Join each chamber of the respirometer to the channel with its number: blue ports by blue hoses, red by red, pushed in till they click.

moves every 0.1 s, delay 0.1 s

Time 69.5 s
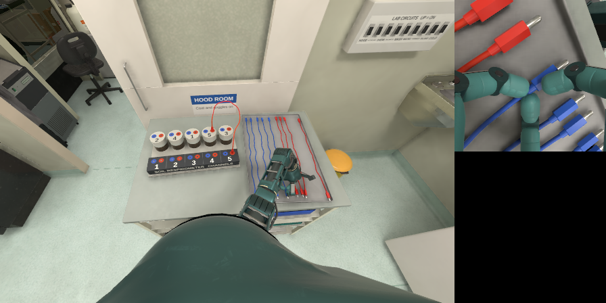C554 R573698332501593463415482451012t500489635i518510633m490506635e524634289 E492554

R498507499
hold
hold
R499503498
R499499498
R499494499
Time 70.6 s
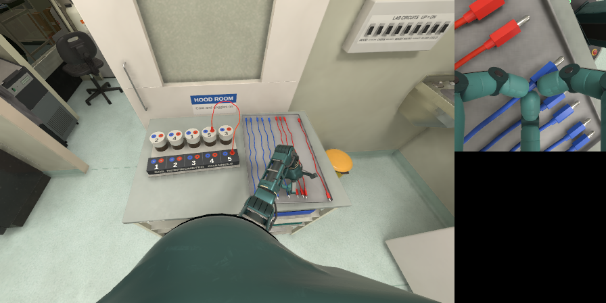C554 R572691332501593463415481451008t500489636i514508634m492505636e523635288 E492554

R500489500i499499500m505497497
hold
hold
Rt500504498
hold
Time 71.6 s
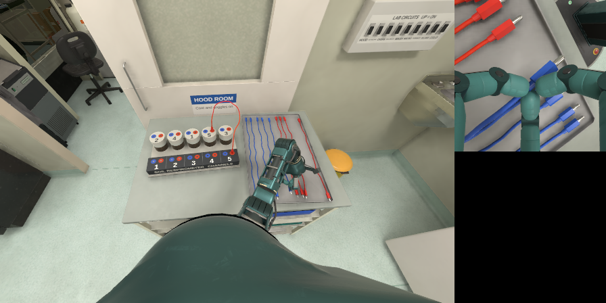C554 R572681333504594465413486452006t500490636i513507634m492505637e522635288 E492554

R498446511508505490500t500505498i499499500m506497496
R498445511508505490500t500505497i498499499m507496495
R497446512509505490500t500506496i497498498m508495494
R497446512509506489500t500507495i496498498m510495493
R496446511509505490500t500508495i496498498m510494492
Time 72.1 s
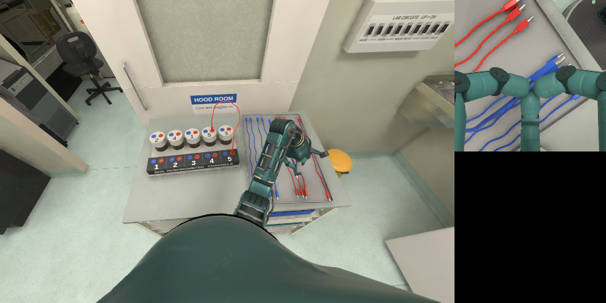C554 R571650340521596481409513461004t500490637i511506633m492504637e520632294 E492554

R495447512509505490500t500509494i496498498m512493491
R493447512510505490500
R491447512510505490500t500510494
R490447513510504490500i497499499
R488448513510504490500
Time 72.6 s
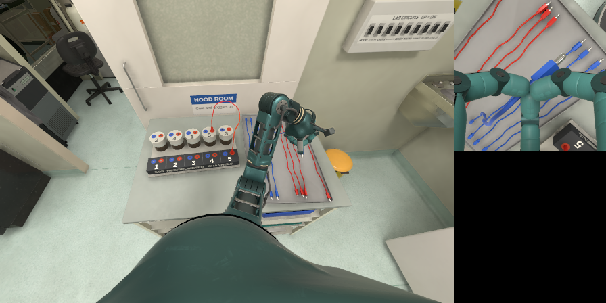C554 R568623346536593495410534473002t500490637i508505632m493504637e518625303 E492554

R486448511511504490500
R483450508511504490500
R476453501512505489500t500510493i497498498m513493490
R468459492513506489500
R462470480512506490500
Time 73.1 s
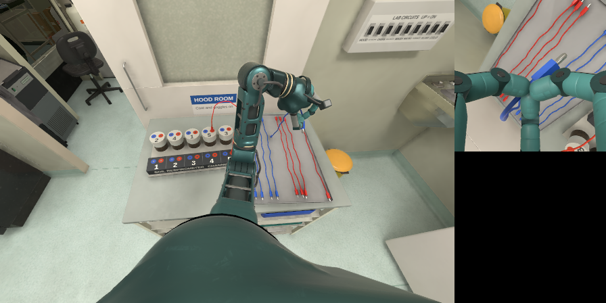C554 R560596351554584510417555490001t500491637i508504632m493504638e509615313 E492554

R459480471511506491500
R458489466510506492500
R457494464509505493500
R457497463508504494500
R457499463508504494500
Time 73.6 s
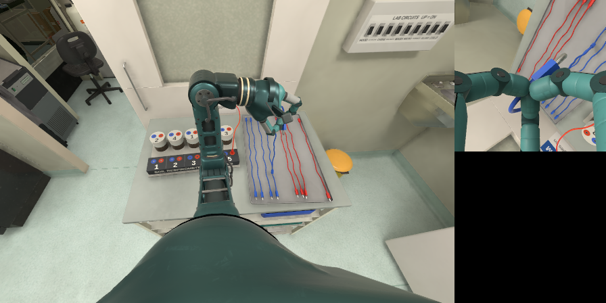C554 R538584337568570521427568511001t500491638i508504632m493504638e489620310 E492554

R457500464508504494500
R456501465508504494500
R456504465508503494500
R456506466508502494500
R456510467508502494500
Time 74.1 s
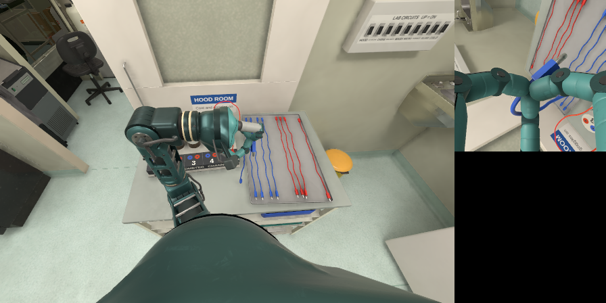C554 R515584317577558527436572527001t500491638i508504632m493504638e467628294 E492554

R456516469509502494500
R458523473509501495500
R461530479508500495500
R468538490507497495500
R478544502505493496500
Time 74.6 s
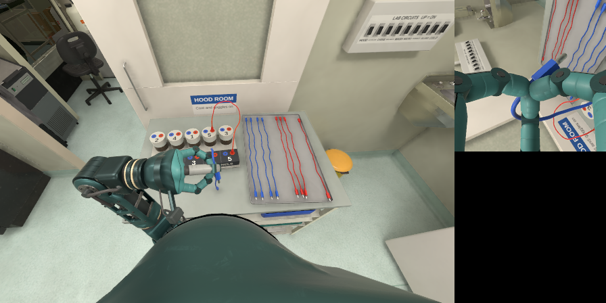C554 R490595302583542536445573541001t500491638i508504632m493504638e464640267 E492554

R493545517501489497500
R506543530499486499500
R511542536498486501500
R511541536499488502500
R510540537501490504500
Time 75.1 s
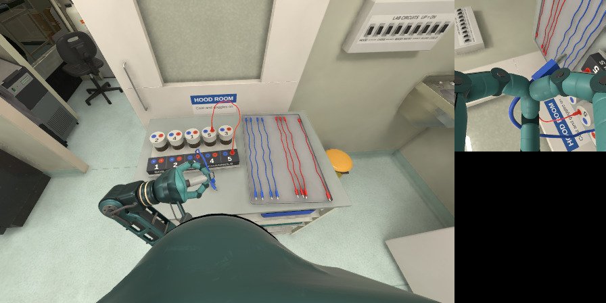C554 R489619315575539554440574531001t500491638i508504632m493504638e481648258 E492554

R509539538502493506500
R509537540503495507500
R508535543504495507500
R506532546504495508500
R505528548504496508500
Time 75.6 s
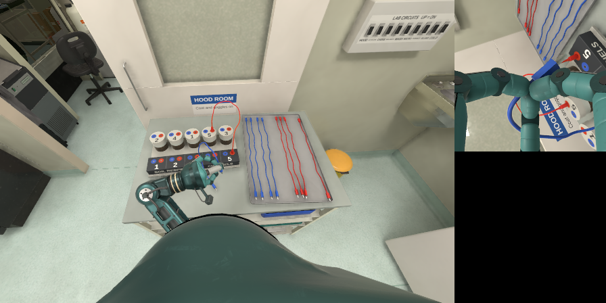C554 R494637334565542563431567527001t500491638i508504632m493504638e486648258 E492554

R504525550504495508500
R504524551504495508500
R504526550505495509500
R504528548505495509500
R505532545504494509500
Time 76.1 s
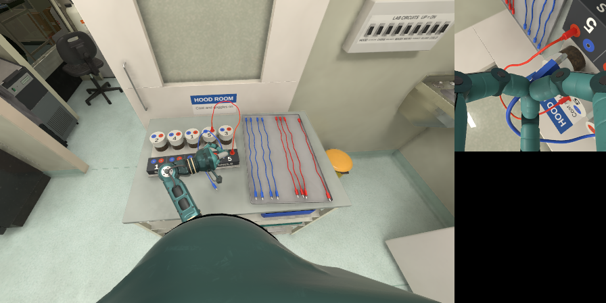C554 R496652360554545571420554527001t500491637i508504632m493504638e485646268 E492554

R506534541503494509500
R505531532503495508500
R503524522502497506500
R502513512501498503500
hold
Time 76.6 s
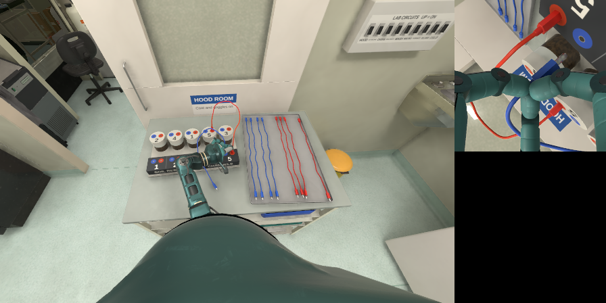C554 R498669380541548578411540523001t500491637i508504632m493504638e485642278 E492554

Rt500509494i498499499m512493491
Rt500507496i501501501m509495494
Rt500506496i502501501m508496494
hold
Rt500507496
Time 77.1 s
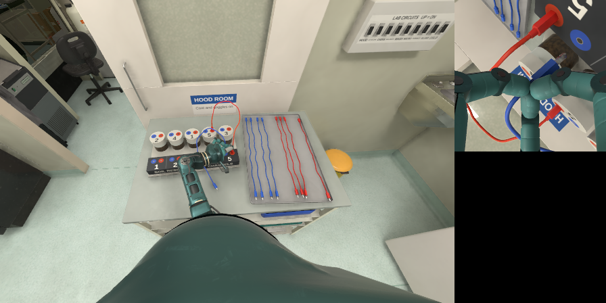C554 R498669380541547578411540522002t500491638i509505633m493504638e485642278 E492554

hold
hold
R500503499503500500500
R499507498506501500500
R499509498507501500500
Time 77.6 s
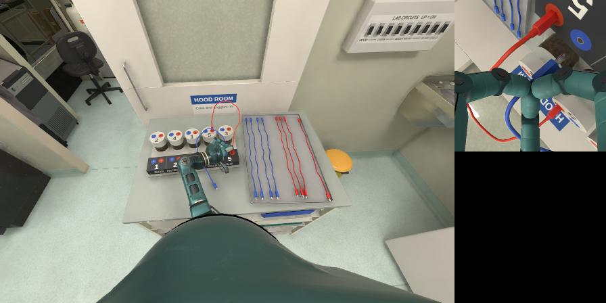C554 R499670380541546579411539523002t500491638i509505634m493504638e485642278 E492554

R500509499506501499500
R500508499504501499500
R500506499
R500505500
R500505500
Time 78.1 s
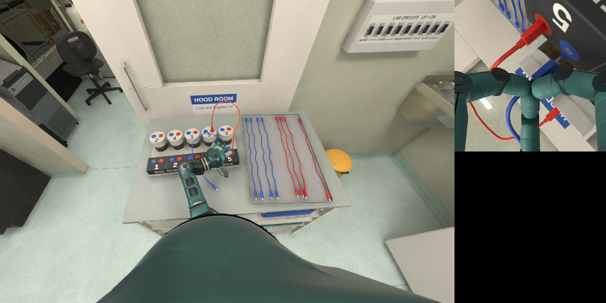C554 R498674379543538582412538528003t500491638i509505634m493504639e484642278 E492554

R500505500
R500505500
R500507500498500501500t500508495i499499500m509495493
R500509500496500502500t500508494i499499499m510494492
R501510500492500504500t500509493i498499498m511493491
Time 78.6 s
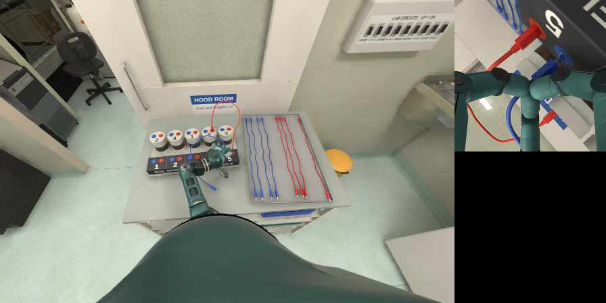C554 R498676380542539582412537528001t500491638i508505633m493504639e484642280 E492554

R501511500488500506500t500510493i497498498m513493490
R501511500486500506500t500511492i496498497m514492489
R501512499486500506500m514492488
R501514498486500506500
R501516498487500506500
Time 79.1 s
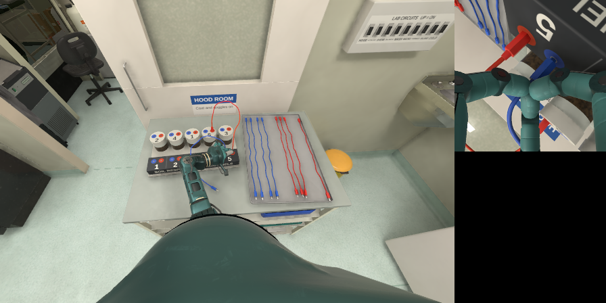C554 R498677380537557573408533521001t500491638i507504633m493504638e485641282 E492554

R501517499489500505500
R501519499492500503500
R500517498
R500518497
R500518496
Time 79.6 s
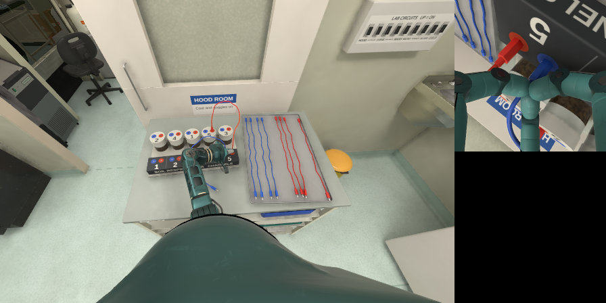C554 R498679381533567566406529518001t500491637i507504633m492504638e484640285 E492554

hold
R500514496
R499510496
R500509496
hold
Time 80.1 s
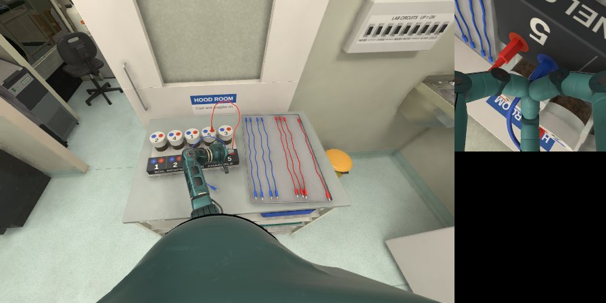C554 R498679380533568566406529518001t500491637i507504633m492504638e485640284 E492554

hold
hold
R500505498499500500500t500511493m514492489
R500500500t500506495i500500499m509495492
R499499499500500500500t500496498i506503502m498501497
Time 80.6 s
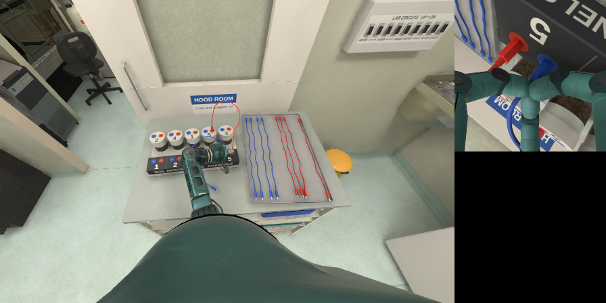C554 R498679380533568565406529517001t500491638i507504633m492504638e485640283 E492554

R499497498t500490499i510506504m491505498
R496488492t500489499m489506498
R493478485m490506500
R490468479m495503501
R488460475m499501501
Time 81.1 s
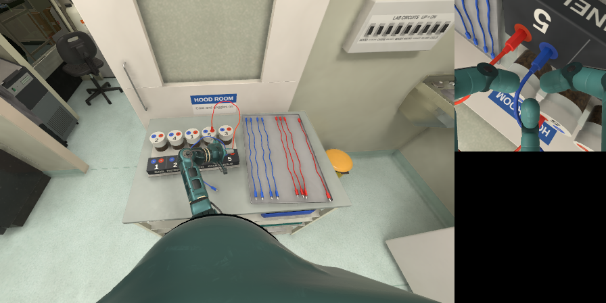C554 R496672375533568566406529517024t500480636i517510637m482510636e485642280 E492554

R486457473499499500500
R487459474498498500500
R489472478494495498500t500501500
R490488482489490497500
R492500486487488496500
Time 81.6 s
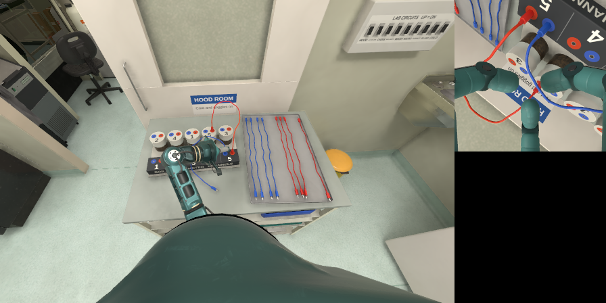C554 R489653361529573562405532506024t500480636i517510637m482510637e484644274 E492554

R493505488487487496500
R493506489487487496500
R493506490487487497500
R494506490487487497500
R494507490487487496500
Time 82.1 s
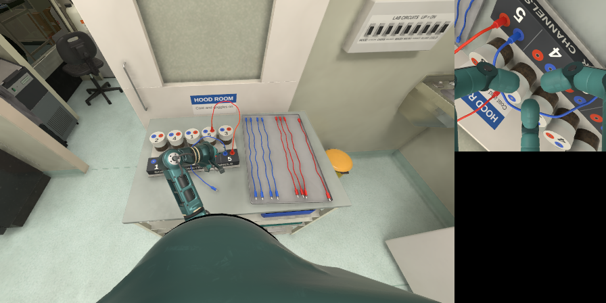C554 R485656355521584550409536478024t500480636i517510637m482510637e484645271 E492554

R494508491487487496500
R494508491487487497500
R495508491488487497500
R495509492488487497500
R495510493487487497500
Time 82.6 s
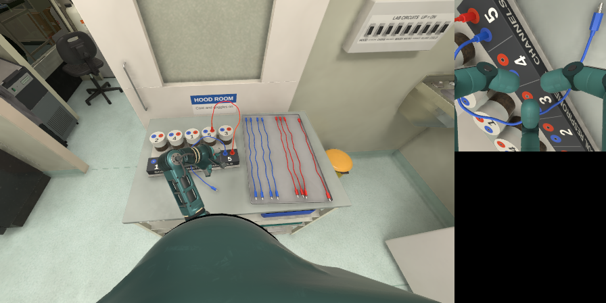C554 R482660349517593533421533448024t500480636i517510637m482510637e485645271 E492554

R495510493487487497500
R495510494488487496500
R496511494488486496500
R496512494488486497500
R496512495488487497500
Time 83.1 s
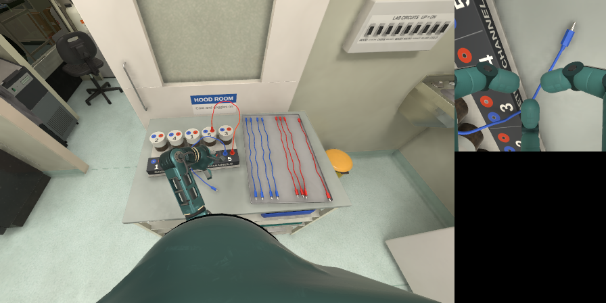C554 R479666345518597515439523424024t500480636i517510637m482510637e485645271 E492554

R496513495488487497500
R497513496488486497500
R497513496488486497500
R497513497488487498500
R497514497488487498500
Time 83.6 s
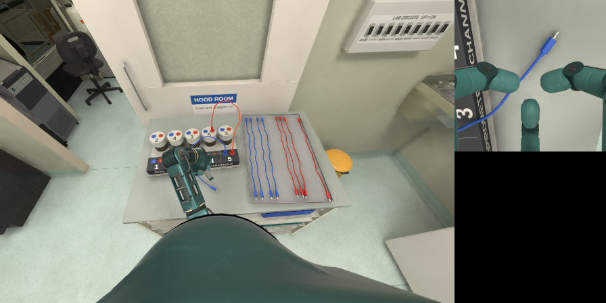C554 R477673342522598497462506408024t500480636i517510637m482510637e485644273 E492554

R497515496488486497500
R497515496488486497500
R497514497489487498500
R497511498491489499500
R498508498493492499500
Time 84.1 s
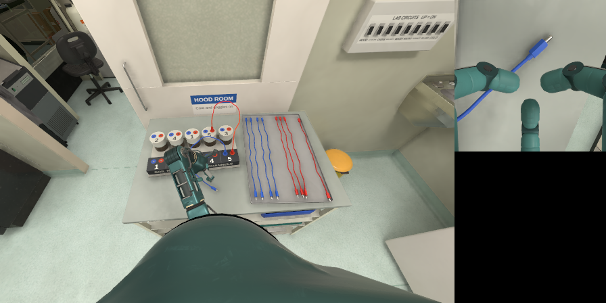C554 R476681340529594482486486402024t500480636i517510637m482510637e484643276 E492554

R500504499496496499500
hold
R500500500
hold
R501502499
R505511497501498500500
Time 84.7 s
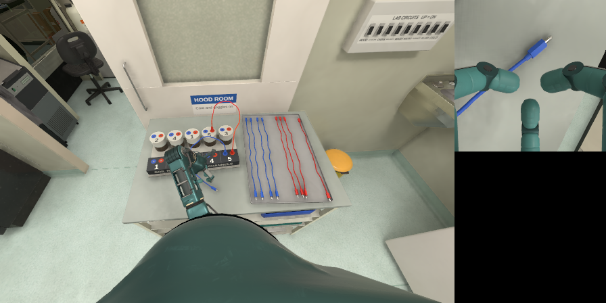C554 R476683340531593479491481402024t500480636i517510637m482510637e484643277 E492554

R509522495501497500500
R512529494500496500500
R512530495500497500500
R507525497500498500500
R502519498
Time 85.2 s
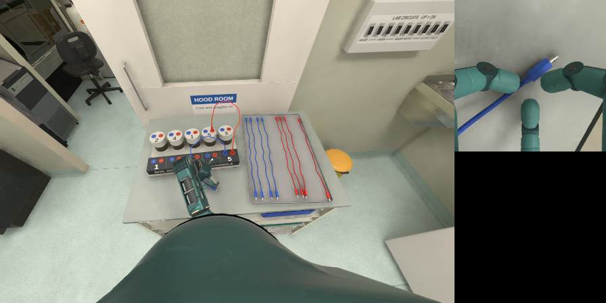C554 R481695337532593481496481402024t500480636i517510637m482510637e487645271 E492554

R500510500
R500503500
hold
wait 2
R500504500t500505500i496498501m504498500
R500506500
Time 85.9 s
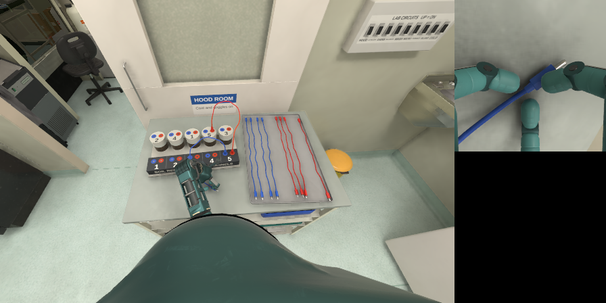C554 R481699338533593481496481402024t500480636i518510636m482510636e488646271 E492554

R500507500m504498500
R500509500t500504500m504498500
R499510500500500501500m504498500
Rt500504500i500500502m504498500
Rt500504500i501501502m504498500
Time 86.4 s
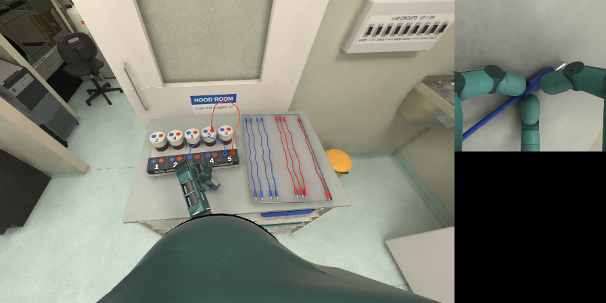C554 R481699338533593482496482402015t500487636i517510634m488507636e487646272 E492554

Rt500504500i502501502m504498500
R500509500t500500499i500500502m501500500
Rt500502498i496498500m503498497
hold
Rm503498498
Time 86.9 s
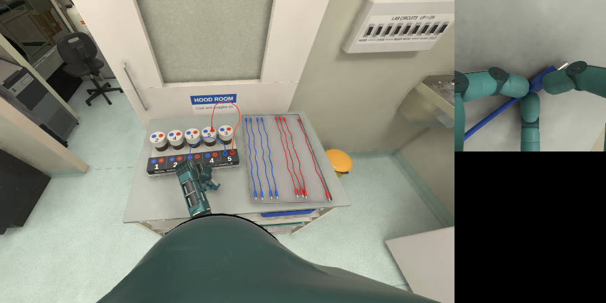C554 R481699338532593482497482402012t500489635i519511633m491505635e488646271 E492554

hold
R500507500
R500504500
R500499500
R500494499
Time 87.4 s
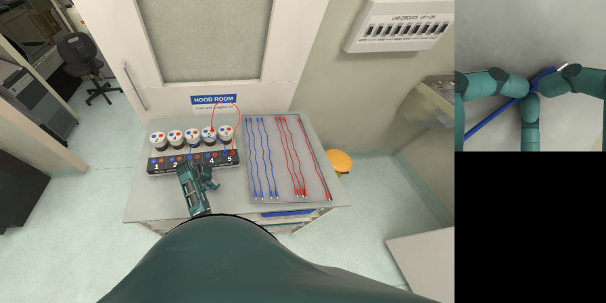C554 R481699338532593482497482402010t500489635i515509632m491505635e488646271 E492554

R500488499i500500502m504498498
R500483499
R500481500t500503499i499499500m504497498
R500481500
R500482500
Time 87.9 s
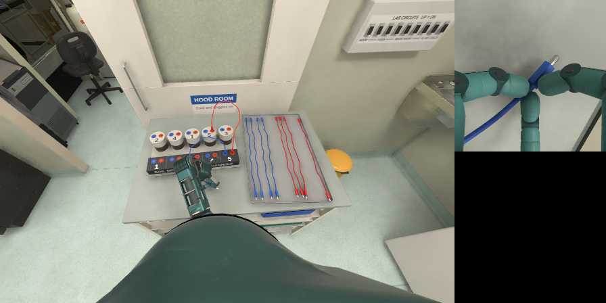C554 R481692337532593482497482402009t500490636i515508634m491505636e488646271 E492554

R500489501t500503498m505497497
hold
hold
Rt500504498
R500498500
R498487500503502501500
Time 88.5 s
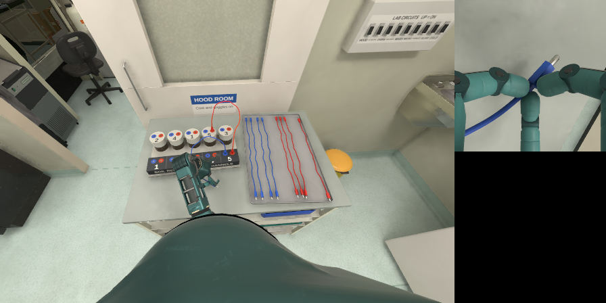C554 R481688337532593481496482402008t500490636i514508634m491505636e487645271 E492554

R495473501507504503500
R492460500510506504500
R491451500512508505500
R490446500513508506500i498499499m506497496
R490446501513508506500t500505497i497498499m507496495
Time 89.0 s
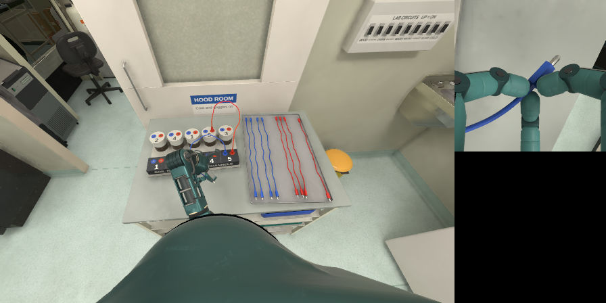C554 R478672338525596493489495401008t500490636i514508634m491505636e486645271 E492554

R490446501513508506500t500506496m508495494
R490447501513508507500t500507496i496498499m509495494
R489447501513508507500t500508495i496498498m510494493
R489447503513508507500i496498498m511493492
R489449508513508508500t500509494i497498498
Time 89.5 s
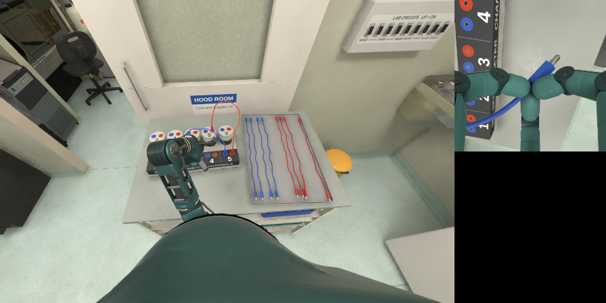C554 R472642339513598515473518406004t500490637i510506632m491505637e479641278 E492554

R487452514514509508500m512493491
R486457524513509509500t500508495i500500501m511494493
R485463532513509509500t500506496i503502502m508496495
R485470540512508509500t500506497i503502503m507496496
R485477545512508508500i502501501
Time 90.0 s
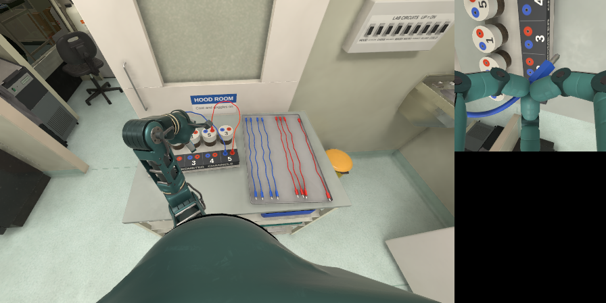C554 R465617349502592538454535418003t500490637i508505632m492505637e469631291 E492554

R489487549512509508500m508496495
R494496552513509509500t500507495i499499499m509495493
R501508552512509509500t500508495i498499499m510494493
R507518550512508509500t500509494i497498499m511494492
R512527546511508509500t500510493i497498498m512493491
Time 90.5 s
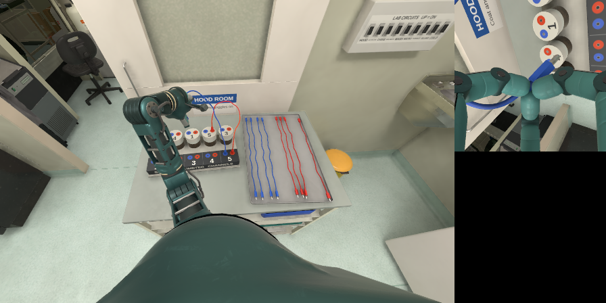C554 R460612379496581559434542438003t500490638i509505633m491505638e471626298 E492554

R514533543510507508500t500511492i496498497m513492489
R515538539510507508500i497498498
R514543534510507508500
R511548527510506509500
R509551522509505509500
